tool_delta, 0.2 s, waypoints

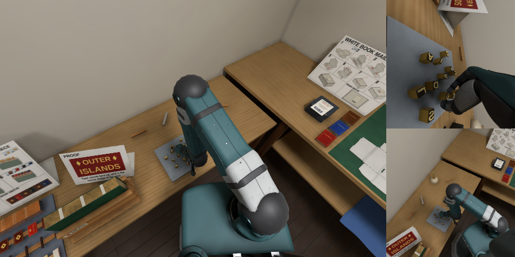R -42 883 408, 20 88 44, -91 0 42, 11, tips 15 28 124, 15 65 125, 6 43 74. Base. Head -2 58. Camera 923, 0 85 53, 100 0 0

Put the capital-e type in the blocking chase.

R500500500500500500500t500500500i500500500m500500500
